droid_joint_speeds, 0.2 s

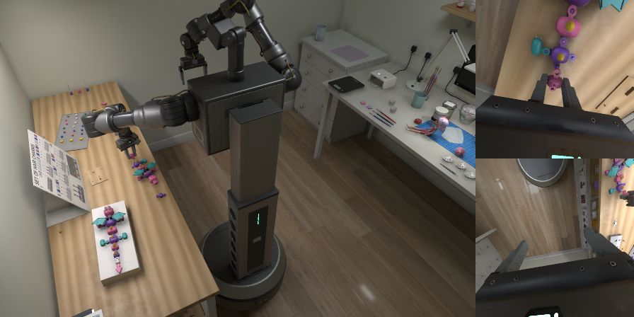R joints 141 -11 -129 98 -33 43 -156, 456 34 417, 0 0 -100, 0 100 0, 110. L joints 63 54 -88 87 -69 -15 137, 474 429 46, -1 0 -100, -29 96 0, 28. Torso joints 826. Base. Camera -1025 538 1299, 66 -33 -68, -45 -89 0

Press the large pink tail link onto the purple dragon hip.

[-0.01, 0.00, -0.01, -0.01, 0.00, 0.00, -0.01, 0.00, -0.02, 0.02, 0.01, 0.00, 0.04, 0.01, -0.01, 1.00, 0.000, 0.000, 0.000, 0.00]
